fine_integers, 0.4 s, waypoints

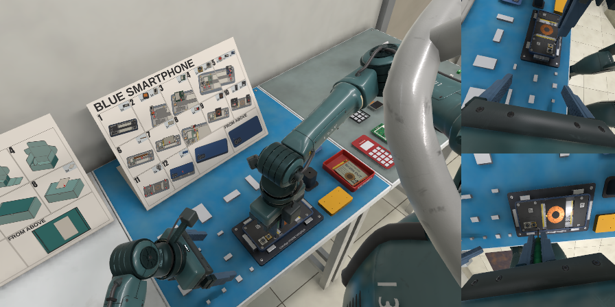R 337 -119 883, 0 0 -100, -13 -99 0, 12. L 403 9 867, -16 -62 -76, -97 26 0, 100. Base. Camera 151 191 1525, 46 -48 -75, -77 -64 -7
33666,-11874,88260,31331,-1998,23,1219,40294,921,86701,15416,-20054,5637,9986,0,0,0

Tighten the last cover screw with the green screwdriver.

33666,-11957,87877,30982,-5068,53,0,40313,908,86659,15449,-20012,5639,9986,-50,-30,-2
